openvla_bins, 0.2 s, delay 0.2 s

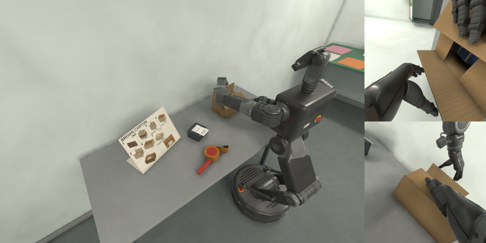R 492 -117 1554, -28 52 81, -74 -65 17, 30, tips 55 104 74, 27 144 97, 5 154 102, -18 146 97, -40 123 85. L 349 -321 1627, -32 15 93, -84 41 -36, 96, tips 15 13 123, 21 -106 124, 4 -107 125, -13 -106 121, -29 -105 102. Base. Camera 1876, -8 -74 -67

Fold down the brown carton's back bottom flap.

127 133 133 126 131 128 73 128 128 128 128 128 128 128 129 126 128 128 128 128 128 128 128 128 128 128 128 128 255 128 128 128 128 128 128 128 128 128 128 128 128 128 128 128 128 128 128
